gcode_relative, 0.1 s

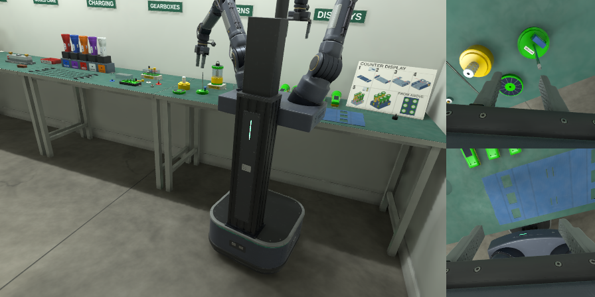R 373 55 1184, 0 0 -100, 0 -100 0, 110. L 278 635 958, -12 5 -99, -41 -91 0, 55. Base. Camera -1269 -478 1266, 78 45 -43, 52 -85 5

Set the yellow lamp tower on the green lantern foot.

T2 G91 G1 X-0.5 Y15.7 Z-1.4 A0.1 B-0.7 C3.6 S54.6
